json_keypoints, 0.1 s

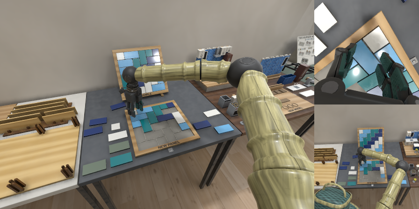R 778 -25 69, 0 0 -100, 68 -73 0, 56. Base. Camera 134 -18 623, 76 -16 -63, -21 -98 0
{"arm": {"points": [778.1, -24.9, 188.8, 752.4, 3.1, 68.8, 803.9, -52.3, 68.7]}, "base": [0.0, 0.0, 0.000]}

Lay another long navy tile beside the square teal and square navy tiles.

{"arm": {"points": [789.3, 10.1, 188.6, 759.2, 33.4, 68.7, 819.1, -12.8, 68.6]}}
